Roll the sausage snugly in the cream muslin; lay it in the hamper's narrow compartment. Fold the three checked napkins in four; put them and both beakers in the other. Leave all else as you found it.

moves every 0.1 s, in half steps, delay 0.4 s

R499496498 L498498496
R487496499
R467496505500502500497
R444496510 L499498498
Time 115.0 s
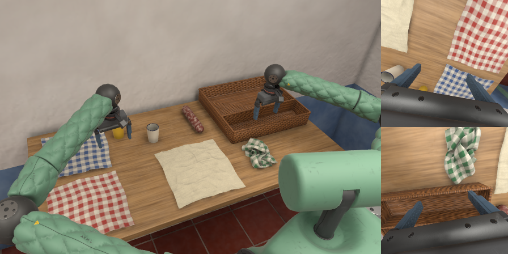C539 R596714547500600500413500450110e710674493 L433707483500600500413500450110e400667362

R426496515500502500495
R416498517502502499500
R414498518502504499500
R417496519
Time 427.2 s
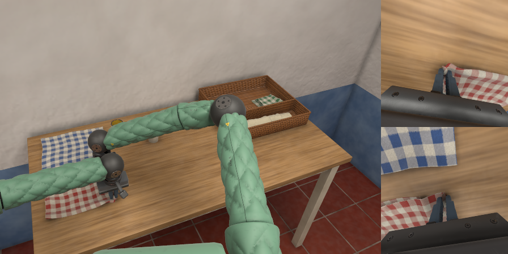C539 R422749469499600498590502543004e539645455 L434749449489598516410497457002e346671359

L499504498
hold
hold
hold
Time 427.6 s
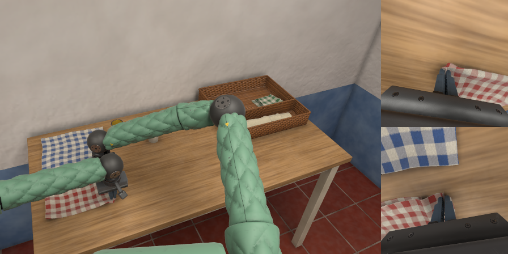C539 R421749468499600498590502543004e538645455 L433749448488598516410496457002e346672358

hold
R498494496501500497500 L498496496
R496484495 L496486495501500497500
R491470493501500497495 L491472493503500497500e492496490
R488458492501500497500 L487460490503500497500e487486484
R485454489502500495500e467486492 L485456489502498495500
R482456488503500492500 L482458488503498492500
R475458486503500490500 L475458486504500490500
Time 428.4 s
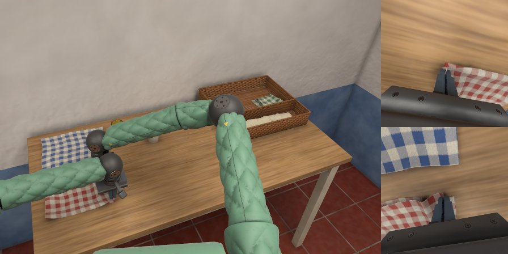C539 R421748468500600498590501543003e537643455 L432748448489598516410498457002e344670357

R470462484503500490500 L469462482504500490500
R465462482504500490500 L465464482504498490500
R464468480504500490500 L464468480504498490500
R464474480505502487500 L461474479504498490500
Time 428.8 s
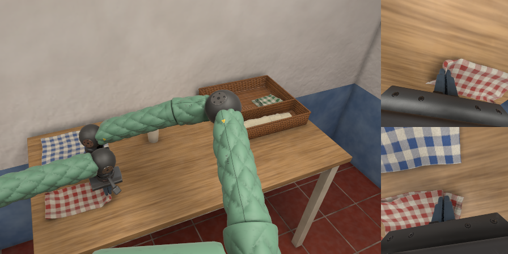C539 R417739466504600500590496543002e532637452 L429739446494598518410503456002e339667350

R464478480505502487500 L461478479505498487500
R461480479505500487500 L460482477505498487500e468514448
R459484478504500488500 L459486478505498487500
R460492477504500488500 L459492478505498487500
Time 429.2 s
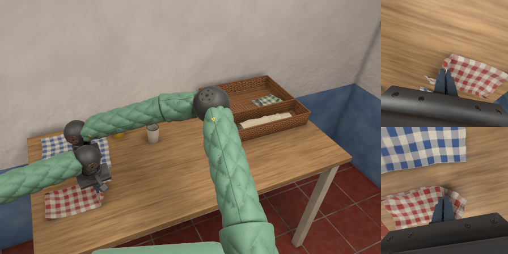C539 R410732463512599502590488543002e520633449 L421732443501598522411511455002e331668340

R462498481505500487500e420514474 L461498479504498488500
R462504481505500487500e417516471 L461504479504498488500
R461506479505500487500 L461506479505500487500
R463510478504500490500 L461510479505500487500
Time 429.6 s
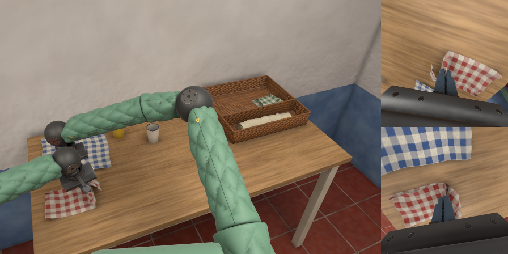C539 R400729459522598505588478541002e507632444 L412729438510596526414522454002e324670327

R465510482504500490500 L464510480506498489500
R470512484504502490500 L469514482504498490500
R472516484504502490500 L472514484503500490500
R474518485504500490500 L474516485503500490500
